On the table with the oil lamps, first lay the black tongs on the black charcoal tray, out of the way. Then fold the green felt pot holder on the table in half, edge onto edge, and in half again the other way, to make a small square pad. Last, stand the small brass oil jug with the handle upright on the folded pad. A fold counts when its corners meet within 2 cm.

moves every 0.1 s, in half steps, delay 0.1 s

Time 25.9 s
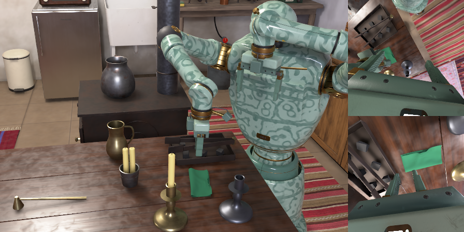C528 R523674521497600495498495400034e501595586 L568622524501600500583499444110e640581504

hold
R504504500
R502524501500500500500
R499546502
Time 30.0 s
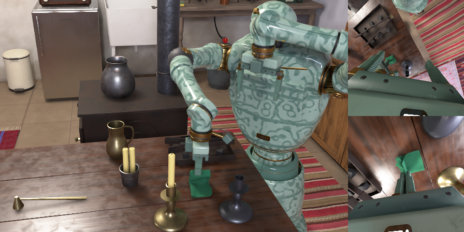C528 R522682497498600498500498400003e515613567 L568623524501600500583499444110e640581504

R503536454497496501500
R502538465497494501500
R504530475
R504516488
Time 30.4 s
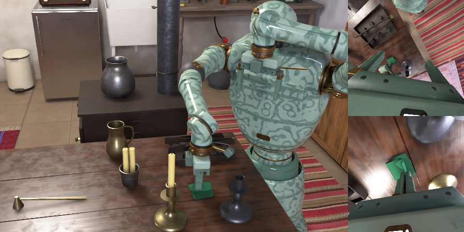C528 R522688489498600497503497400003e523621562 L568622524501600500583499444110e640581504

R504506497
hold
hold
hold
R506498501500490500500
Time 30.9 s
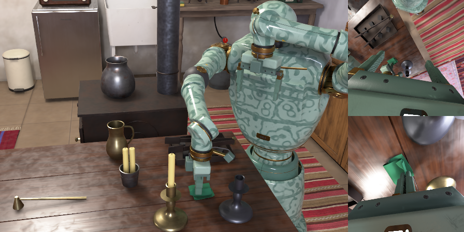C528 R522690487497600496503496400003e526624561 L568622524501600500583499444110e640581504

R509496500500480500500
R509496500500478500500
R509498500500478500500
R510502503499478502500
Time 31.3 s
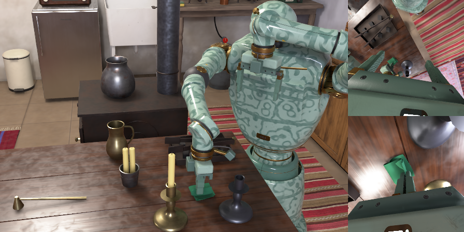C528 R523689487498600496516497401003e526624561 L568622524501600500583499444110e640581504

R510504503499480502500
R506502501500486500500
hold
hold
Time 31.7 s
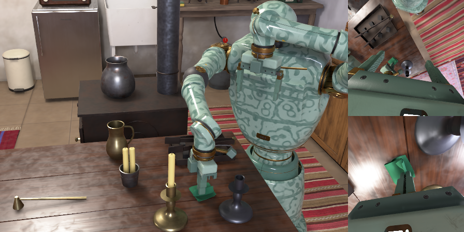C528 R524690487498600496529497404003e525624561 L568622524501600500583499444110e640581504

hold
R504500502500500500540
R504502502500500500540
R504502502500500500531
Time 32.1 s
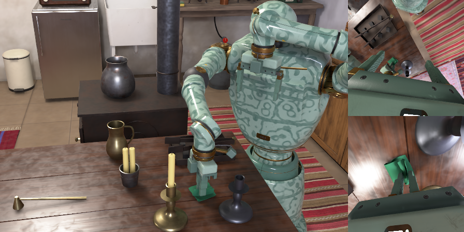C528 R524690487498600496529497404042e525624561 L568622524501600500583499444110e640581504

hold
R501488503
R503470504
R503448506503500499515
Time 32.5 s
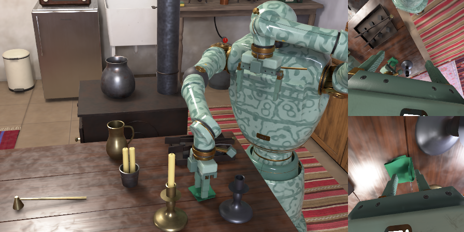C528 R524687487498600496529497404045e525623561 L568622524501600500583499444110e640581504

R506432510
R505428512504500500520
R505432516505500498500
R506452514
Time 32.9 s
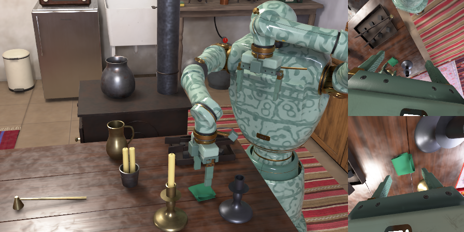C528 R525674489499600498528499404080e524617562 L568622524501600500583499444110e640581504

R504478509
Re490512502
hold
hold
